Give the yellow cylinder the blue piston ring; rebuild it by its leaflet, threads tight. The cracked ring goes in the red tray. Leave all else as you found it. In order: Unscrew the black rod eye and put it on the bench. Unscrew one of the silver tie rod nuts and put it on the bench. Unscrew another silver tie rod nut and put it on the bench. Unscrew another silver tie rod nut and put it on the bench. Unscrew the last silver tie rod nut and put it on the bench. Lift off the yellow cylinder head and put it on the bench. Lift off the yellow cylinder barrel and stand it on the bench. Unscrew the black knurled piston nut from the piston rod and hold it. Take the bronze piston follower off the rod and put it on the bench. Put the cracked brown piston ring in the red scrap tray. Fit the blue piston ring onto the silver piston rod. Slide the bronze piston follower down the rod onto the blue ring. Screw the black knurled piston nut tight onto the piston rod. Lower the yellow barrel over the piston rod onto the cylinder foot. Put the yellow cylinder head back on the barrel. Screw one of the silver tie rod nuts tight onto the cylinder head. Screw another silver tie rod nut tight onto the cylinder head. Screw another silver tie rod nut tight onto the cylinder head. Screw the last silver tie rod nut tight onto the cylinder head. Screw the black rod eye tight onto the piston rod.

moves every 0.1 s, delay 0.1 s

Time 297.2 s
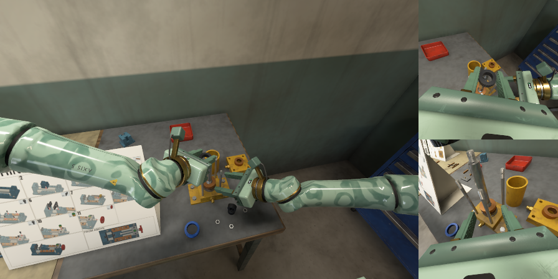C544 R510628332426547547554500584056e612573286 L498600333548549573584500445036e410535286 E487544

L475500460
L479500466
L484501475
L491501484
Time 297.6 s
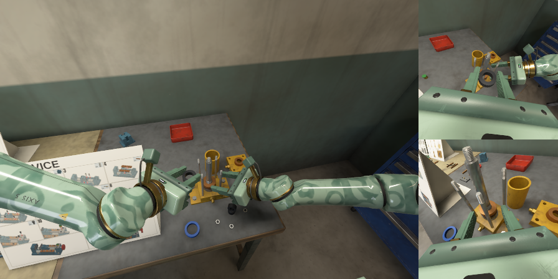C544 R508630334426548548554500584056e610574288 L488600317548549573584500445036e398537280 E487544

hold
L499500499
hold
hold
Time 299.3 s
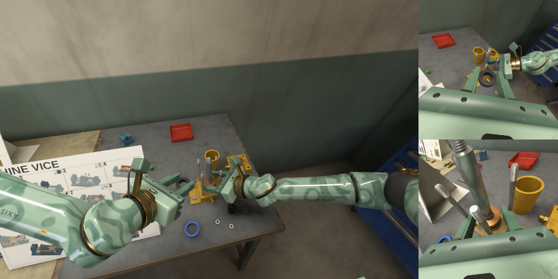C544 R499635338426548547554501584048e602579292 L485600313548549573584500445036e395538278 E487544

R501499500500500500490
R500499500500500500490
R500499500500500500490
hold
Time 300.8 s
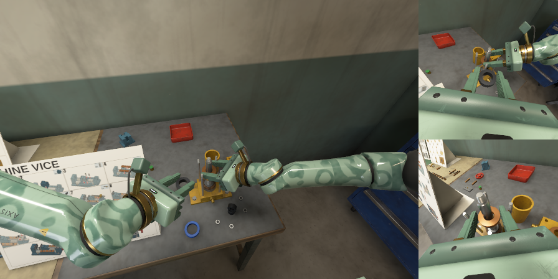C544 R499616338426548547554501584048e605568297 L485600313548549573584500445036e395538278 E487544

R500455499
R502466501501501500500
R507477502501503500500
R516489504500506500500
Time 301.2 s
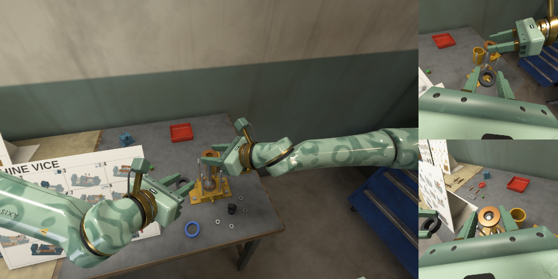C544 R501598338427548549556500583048e609554299 L485600313548549573584499445036e395538278 E487544

R527500507499508500500
R537513508500511500500
R542523509500514499500
R541530509500515499500
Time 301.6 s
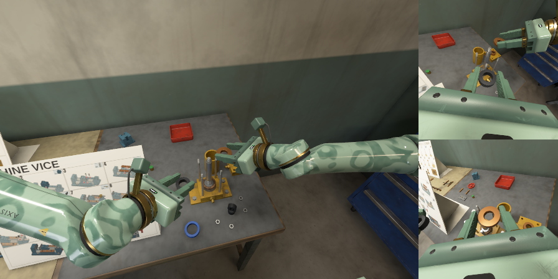C544 R513602341435549558567501574048e614555293 L485600313548549573584499445036e395538278 E487544

R538535509500515500500
R534540507501515500500
R528543505501514500500
R519546504501512501500
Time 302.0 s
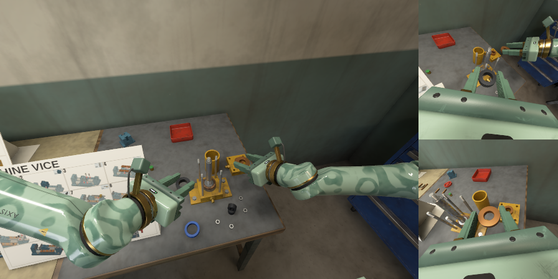C544 R529618345450549571582500557048e619562285 L485600313548549573584500445036e395538278 E487544

R510548502501510501500
R504548500e485528500
R501545499500502500500e485524501
R499535499
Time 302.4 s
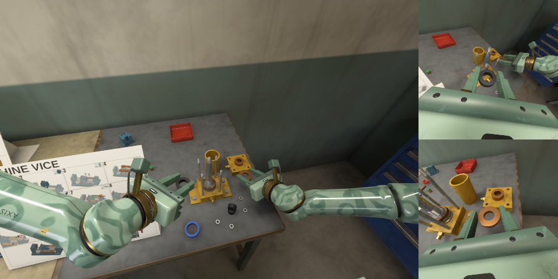C544 R534641347458548577588501547048e613576283 L485600313548549573584500445036e395538278 E487544

R499525499
R500516499
R500510499
hold
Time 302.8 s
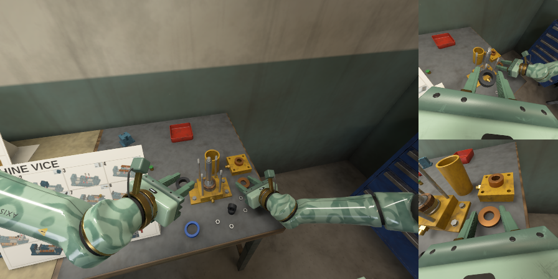C544 R533650347458548577588501547048e610581282 L485600313548549573584500445036e395538278 E487544

hold
hold
R500500499500500500512
hold
hold
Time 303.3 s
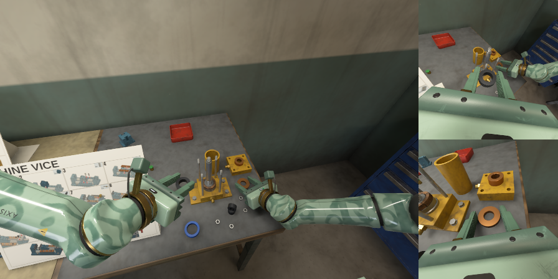C544 R533650347458548577588501547060e610581282 L485600313548549573584500445036e395538278 E487544

hold
R502496495
R507491487
R507486481500497499500
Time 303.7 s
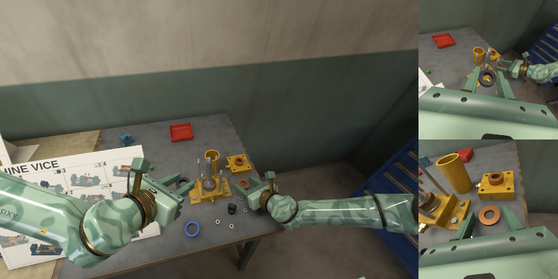C544 R534649345458548577588501547060e610581282 L485600313548549573584499445036e395538278 E487544

R500483480500492499500
R486479481499487500496
R471473482499482500500
R461470484500479500500
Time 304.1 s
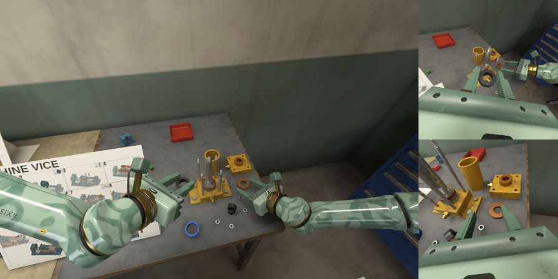C544 R531641336448549570580501560056e616575280 L485600313548549573584500445036e395538278 E487544

R457473487500478500500
R459480493500480501500
R466489498500485501500
R476498502500491500500
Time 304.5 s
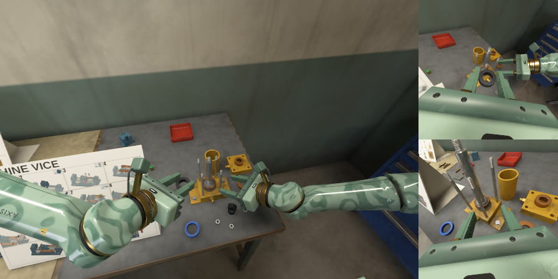C544 R514631332429548551559501581056e614570287 L485600313548549573584500445036e395538278 E487544

R484503505500495500500
R490504505
hold
hold
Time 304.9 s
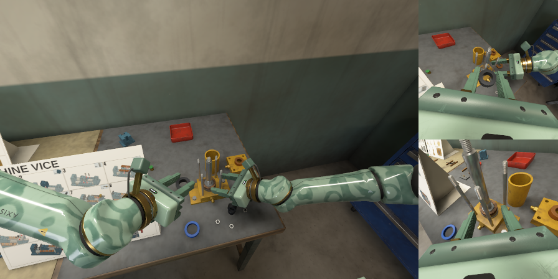C544 R507632333426548547554500584056e609570292 L485600313548549573584500445036e395538278 E487544

hold
hold
hold
R494503503
R489507506
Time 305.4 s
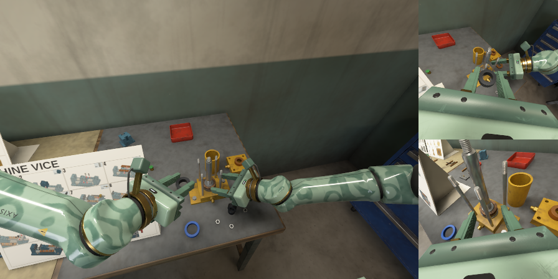C544 R507632334426549547554500584056e609570292 L485600313548549573584500445036e395538278 E487544

R487508506500500501500
R487508506
R488508506
R489506506
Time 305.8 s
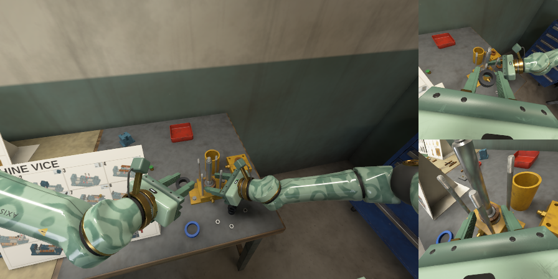C544 R501636337426548547554501584056e603574294 L485600313548549573584500445036e395538278 E487544

R493503503
R497501501
hold
hold
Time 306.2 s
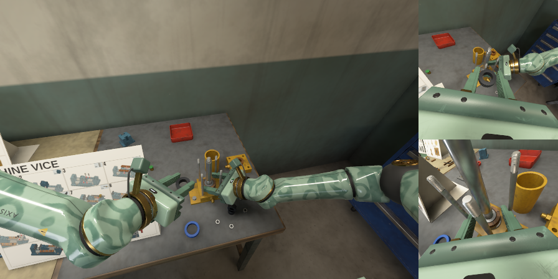C544 R499637338426548547554501584056e600576296 L485600313548549573584500445036e395538278 E487544

R500499499500500500460
R500499499500500500460
R500499499500500500460
R500499500500500500490
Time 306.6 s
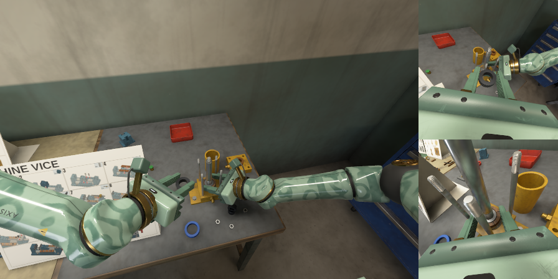C544 R499637338426548547554501584047e600576296 L485600313548549573584500445036e395538278 E487544

R500500500500500500490
R500500500500500500490
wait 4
R500492500 L501486501e503483501
R500484500 L503471504e504470500
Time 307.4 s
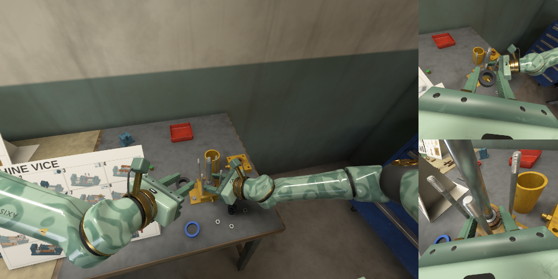C544 R499636338426548547554501584047e600575296 L485597313548549573584499445036e395535278 E487544

R501474499 L507460509
R501465499 L510455515
R500457500500500500500 L511460517
R500451500 L511469517
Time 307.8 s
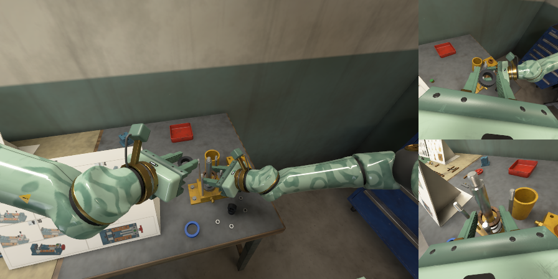C544 R499624338426548547554501584047e602568299 L488582319548549573584500446036e397522277 E487544

R499450499 L509483514
R500452499 L506496509
R501461499 L503500504
R504471498 L501500501
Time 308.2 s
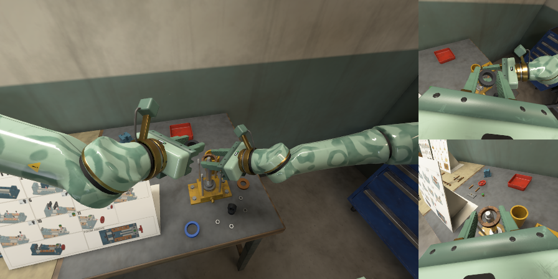C544 R500603338426548547554501584047e606552302 L492576324547549573584500446036e401515277 E487544

R512478493
R520484488
R519493488
R514502492
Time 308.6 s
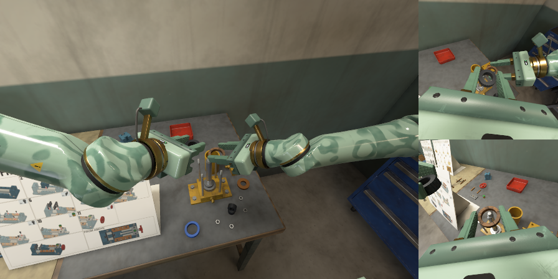C544 R506595334426548547554501584047e612544298 L492576324548549573584500446036e402515278 E487544

R507503496
hold
hold
hold
hold
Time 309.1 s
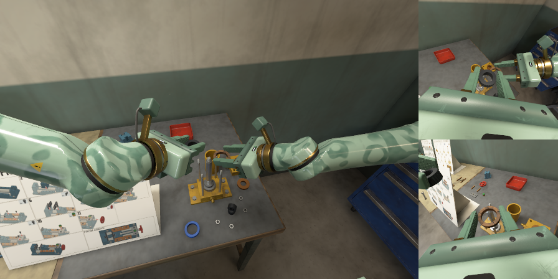C544 R508596332426548547554501584047e615545294 L492576324547549573584500446036e402515278 E487544

hold
B501500502
B505499509
R500500500 B509498518
B514497527
